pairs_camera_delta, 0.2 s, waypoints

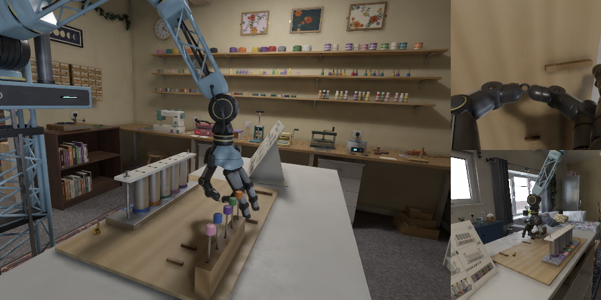R -13 154 736, -4 98 20, 85 14 -51, 8, tips 0 -18 158, 30 101 173, 0 13 160, -30 102 173. Base. Camera 369, 5 -98 -21

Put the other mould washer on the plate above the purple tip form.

position x=-20 y=-34 z=+32 rotation rx=+0.0 ry=-2.1 rz=+0.1 grip=-8 thumb thumb_x=+0 thumb_y=+3 thumb_z=-1 index index_x=+0 index_y=-1 index_z=+0 middle middle_x=+0 middle_y=-5 middle_z=-2 ring ring_x=+0 ring_y=-2 ring_z=+1 | base forward=+0 left=+0 turn_left=+0.0
